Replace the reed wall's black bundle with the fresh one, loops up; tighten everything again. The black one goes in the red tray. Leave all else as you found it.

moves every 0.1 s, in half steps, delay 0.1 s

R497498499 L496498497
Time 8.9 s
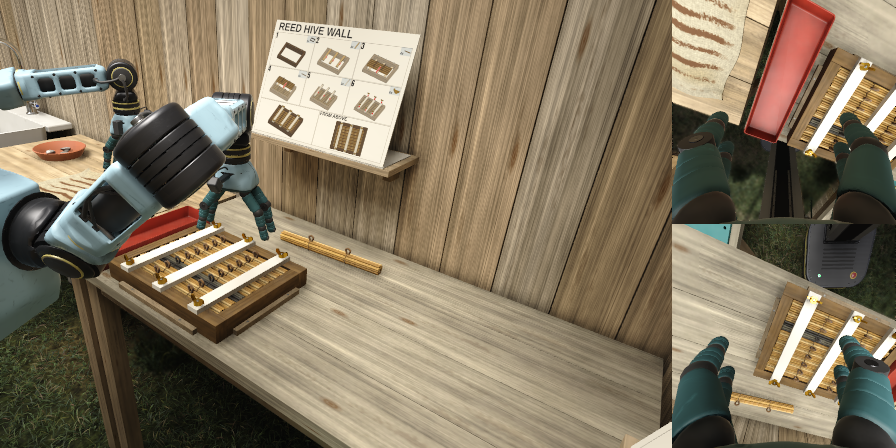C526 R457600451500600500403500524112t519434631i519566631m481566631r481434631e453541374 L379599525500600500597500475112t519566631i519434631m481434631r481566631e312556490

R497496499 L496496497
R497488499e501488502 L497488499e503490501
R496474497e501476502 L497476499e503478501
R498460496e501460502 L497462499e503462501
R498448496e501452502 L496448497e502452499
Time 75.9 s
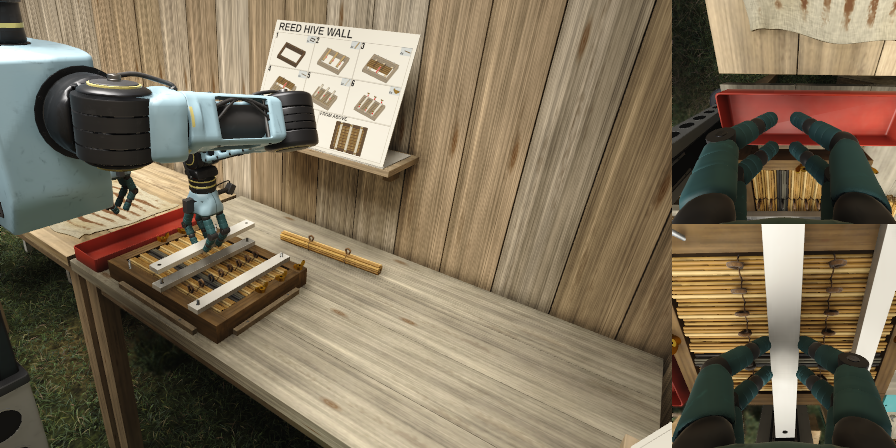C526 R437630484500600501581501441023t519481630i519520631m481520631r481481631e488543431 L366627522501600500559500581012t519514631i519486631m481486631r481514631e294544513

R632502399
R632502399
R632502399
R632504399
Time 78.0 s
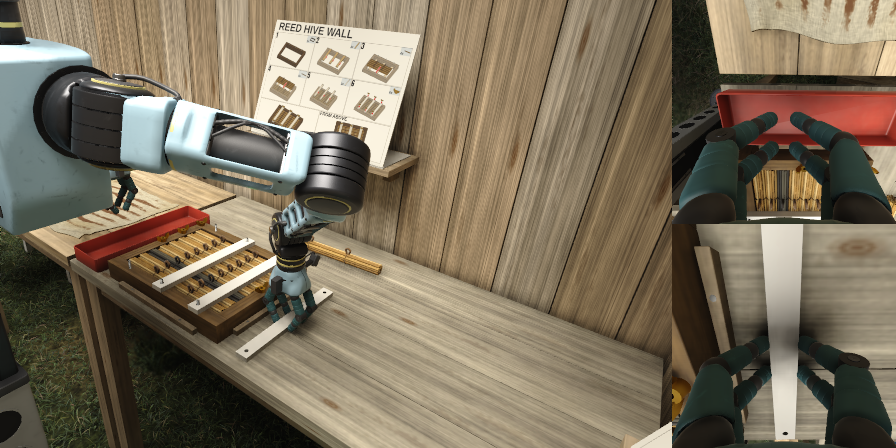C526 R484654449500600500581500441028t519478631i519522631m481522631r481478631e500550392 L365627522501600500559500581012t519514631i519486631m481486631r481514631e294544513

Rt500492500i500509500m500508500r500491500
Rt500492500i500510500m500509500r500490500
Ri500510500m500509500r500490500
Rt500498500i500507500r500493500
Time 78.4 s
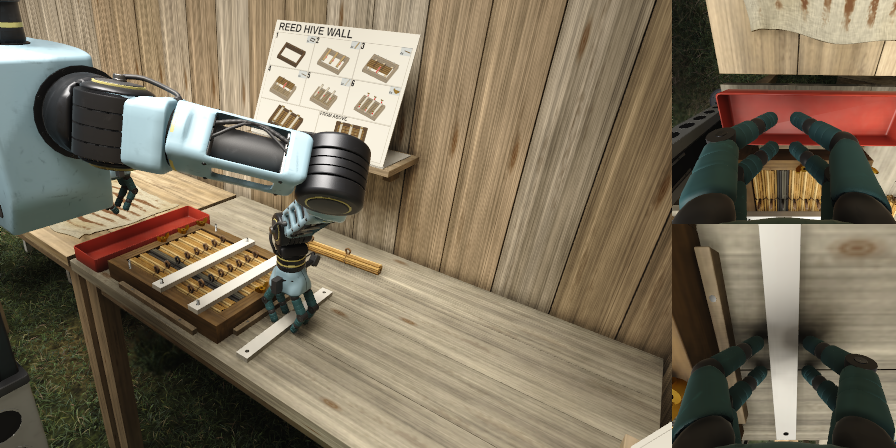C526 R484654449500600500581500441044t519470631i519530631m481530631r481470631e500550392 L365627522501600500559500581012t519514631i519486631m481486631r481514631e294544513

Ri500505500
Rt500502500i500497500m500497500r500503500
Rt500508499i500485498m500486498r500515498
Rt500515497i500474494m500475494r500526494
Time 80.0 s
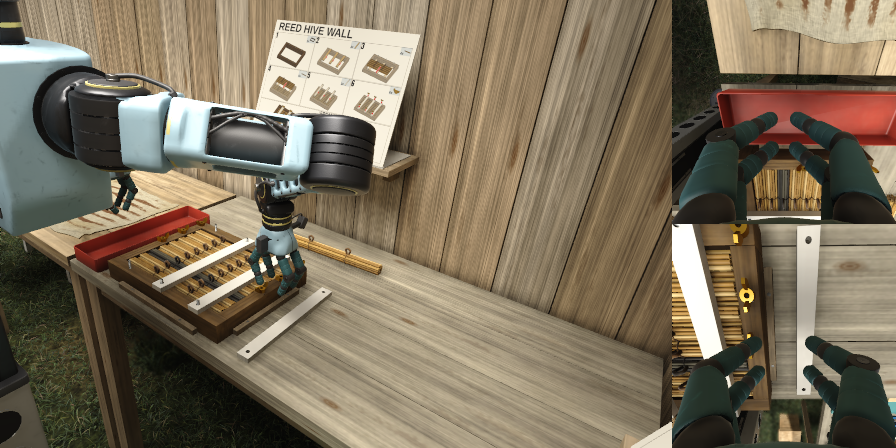C526 R471633458500600500581500441044t518470631i519530631m481530631r481470631e501543397 L366626522501600500559500581012t519514631i519486631m481486631r481514631e294544513

R370498593
R369498591
R371498590
R375502588
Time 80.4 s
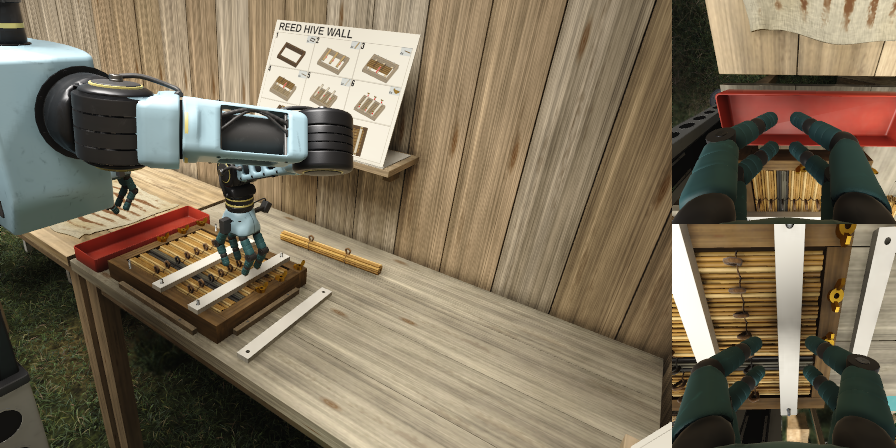C526 R449633474500600499581499441044t518470631i519530631m481530631r481470631e493547420 L365627522501600500559500581012t519514631i519486631m481486631r481514631e294544513

R390516578
R411534563
R445548538
R474552516
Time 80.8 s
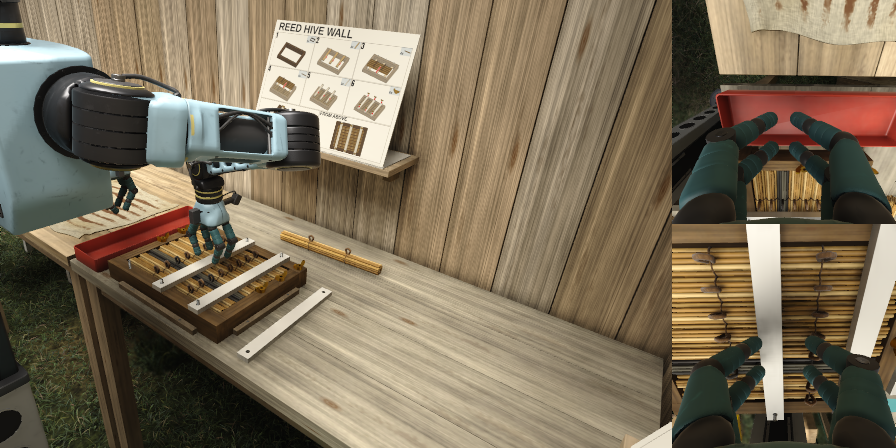C526 R433638486500600499581499441044t518470631i519530631m481530631r481470631e482553435 L365627523501600500559500581012t519514631i519486631m481486631r481514631e294544513

R494540501
R501522497
hold
Rt501501500
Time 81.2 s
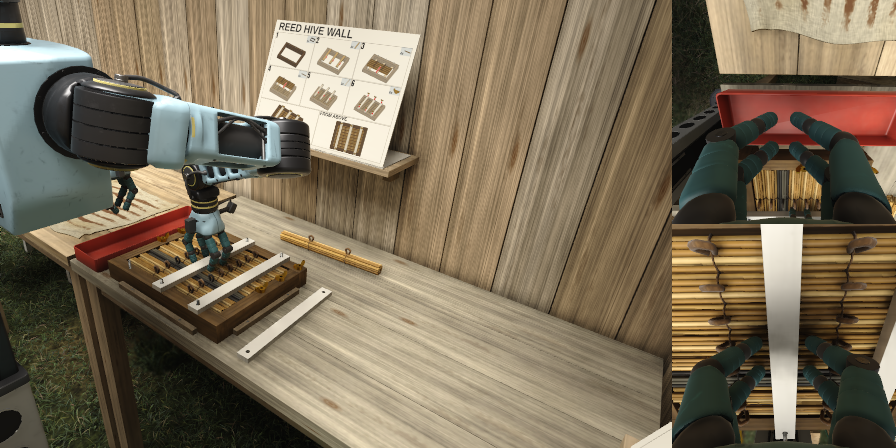C526 R432642487500600500581500441044t518470631i519530631m481530631r481470631e480556436 L365626522501600500559500581012t519514631i519486631m481486631r481514631e294544513

hold
hold
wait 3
R503502496t500505500i500495500m500495500r500505500
hold
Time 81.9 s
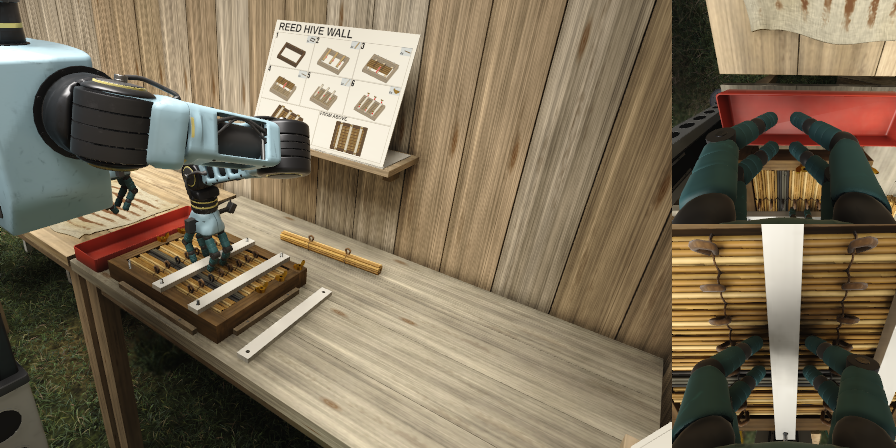C526 R432642487500600500581500441043t519471631i519530631m481530631r481471631e480556436 L365627522501600500559500581012t519514631i519486631m481486631r481514631e294544513

Rt500505500r500505500
Rt500506500i500495500m500495500r500505500
Rt500506500i500495500m500495500r500505500
Rt500506500i500495500m500495500r500505500
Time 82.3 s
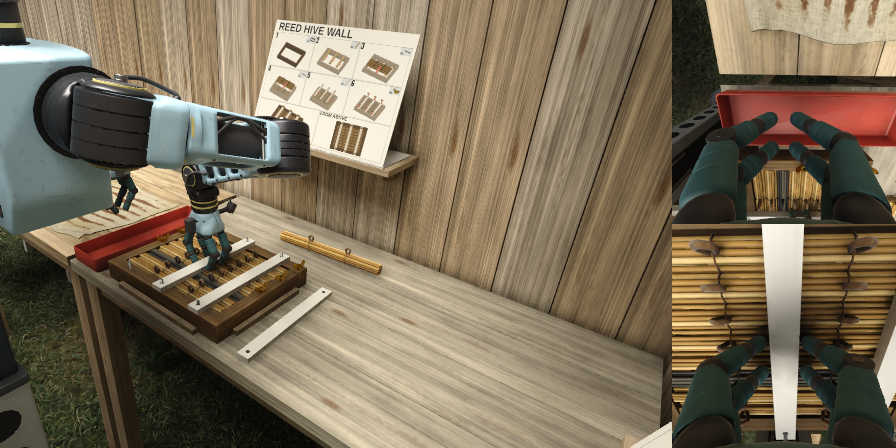C526 R432642487500600500581500441032t519476631i519524631m481524631r481476631e480556436 L365627522501600500559500581012t519514631i519486631m481486631r481514631e294544513

R503498496t500506500i500495500m500495500r500505500
R503492496t500502500i500499500m500499500r500501500
R503482496t500509497i500487496m500487496r500513496
R501474497t500516493i500475489m500475489r500525489
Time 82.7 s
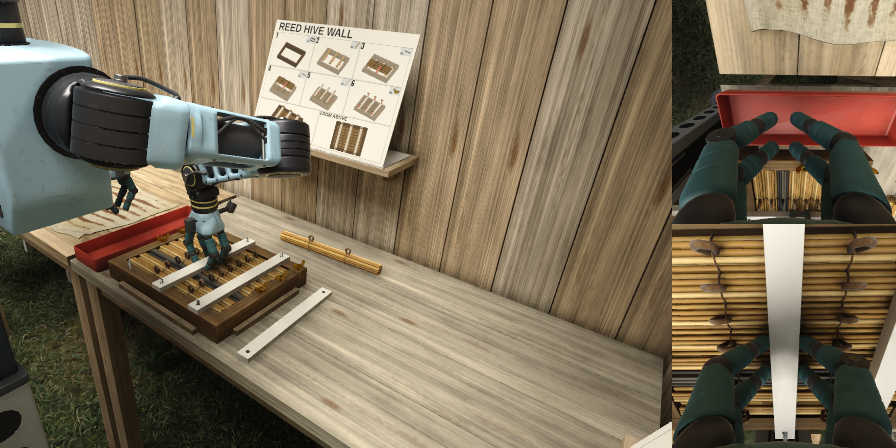C526 R432642487500600500581500441027t519479632i519522632m481522631r481479632e481555436 L365627522501600500559500581012t519514631i519486631m481486631r481514631e294544513

R501466497t500521490i500467484m500467484r500532484
R503460494r500530485
R517454484m500469485e520468487
R537450472
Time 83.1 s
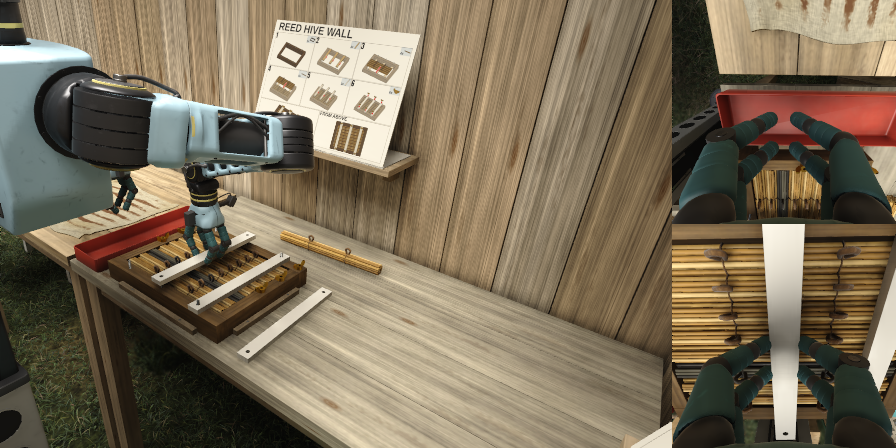C526 R432636486500600500581500441023t519481630i519521631m481521631r481481631e483552435 L365627522501600500559500581012t519514631i519486631m481486631r481514631e294544513

R571464447
R602482424
R622496406
R630502400
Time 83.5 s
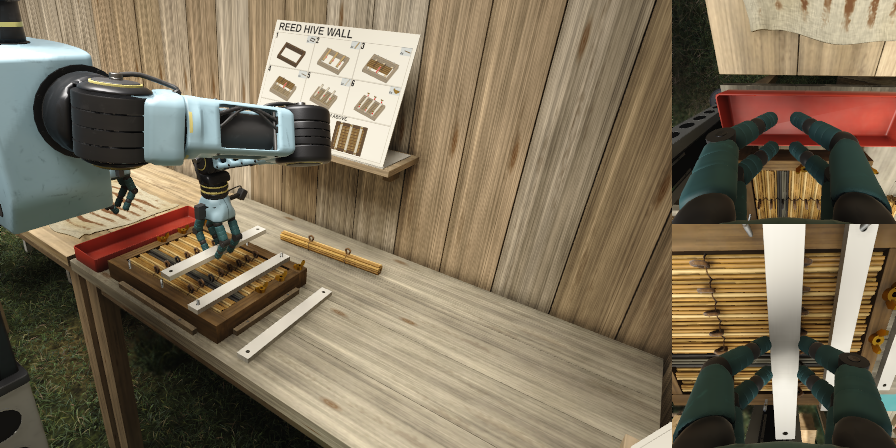C526 R445631478500600501581500441023t519481630i519521631m481521631r481481631e493547421 L365627523501600500559500581012t519514631i519486631m481486631r481514631e294544513

R632502399
R632502399
R630502400e522480366
R632504399e511476370
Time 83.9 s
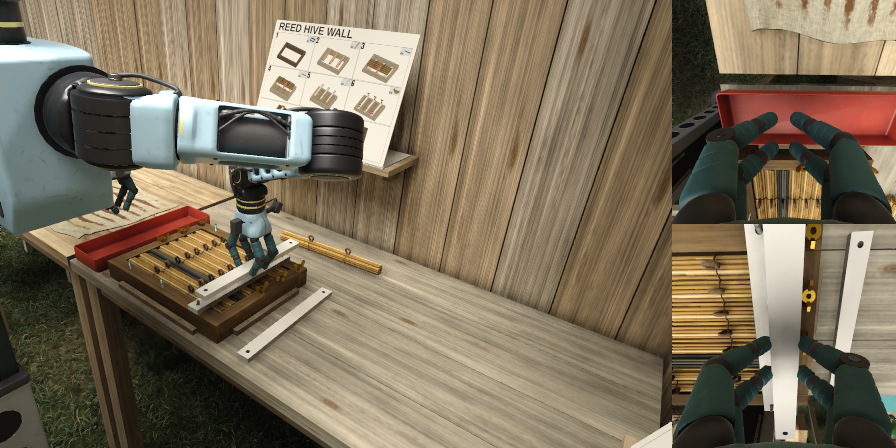C526 R467631462500600501581501441023t519481630i519521631m481521631r481481631e501543397 L365627522501600500559500581012t519514631i519486631m481486631r481514631e294544513

R630504400e499482374
R627508402
R607538416
R584572436
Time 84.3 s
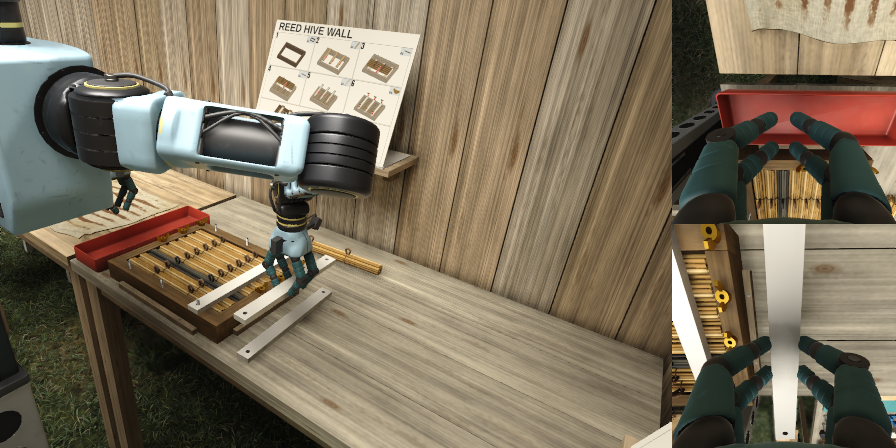C526 R489632446499600501581501441023t519481630i519521631m481521631r481481631e500541377 L366626522501600500559500581012t519514631i519486631m481486631r481514631e294544513

R549598461
R524602481
R505588493
R499566498
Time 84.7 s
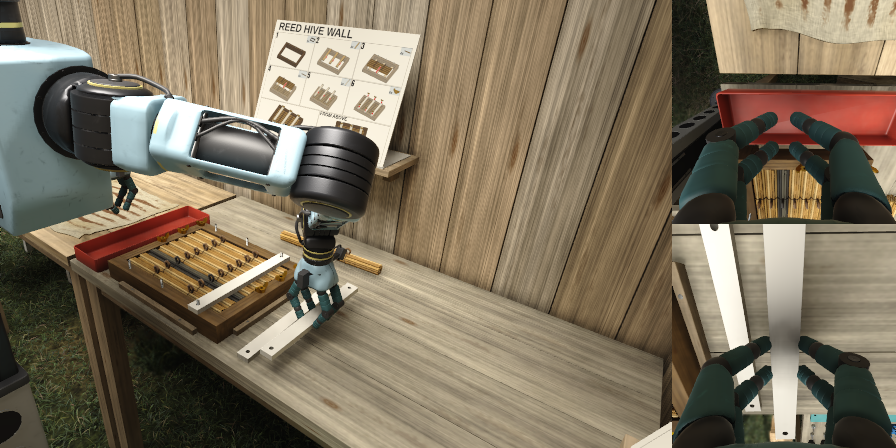C526 R498648439499600500581501441023t519481630i519521631m481521631r481481631e500546379 L366626522501600500559500581012t519514631i519486631m481486631r481514631e294544513

R497540499
hold
Rt500519492m500469484
hold
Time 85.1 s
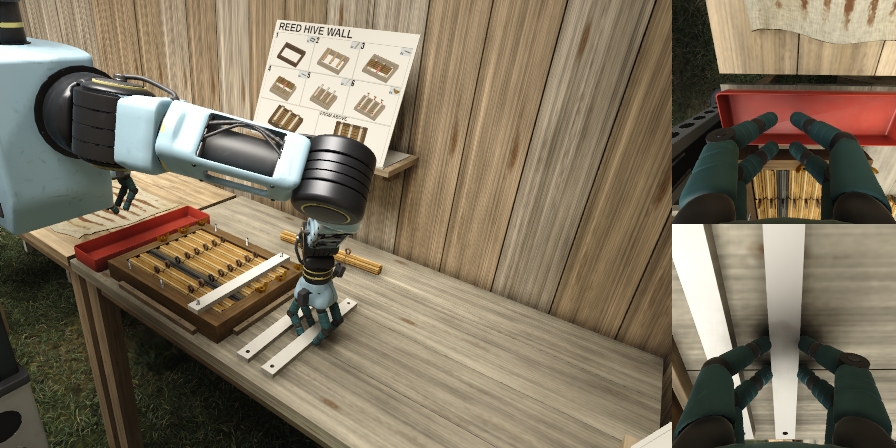C526 R498654439500600500581500441023t519481630i519521631m481521631r481481631e500548382 L365626522501600500559500581012t519514631i519486631m481486631r481514631e294544513

hold
Rt500510497i500483494m500483494r500516494
R499504498500500500500t499500500i500501500m500500501r500501500
Rt500498500i500502500m500502500r500498500
Rt500496500i500504500m500504500r500496500
